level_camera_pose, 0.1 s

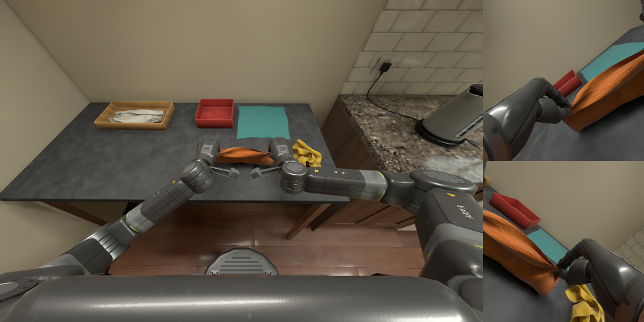R 122 495 425, 0 85 53, -6 -53 85, 0, tips 15 38 125, 22 50 126, 8 53 127, -13 47 122, -27 49 110. L -101 496 426, 0 85 53, -7 53 -85, 0, tips 16 -39 125, 22 -48 125, 8 -51 126, -13 -47 122, -28 -49 109. Base. Head 0 53. Camera 593, 0 80 60, 100 0 0
R531624356500585553494447585000t500500500i500500500m500500500r500500500l500500500 L475624357500585553493553415000t500500500i500500500m500500500r500500500l500500500 B500500500 E500500

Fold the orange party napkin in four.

R531624357500585553494447585001t505537480i496478489m497487493 Lt504463481i496519490m497512493
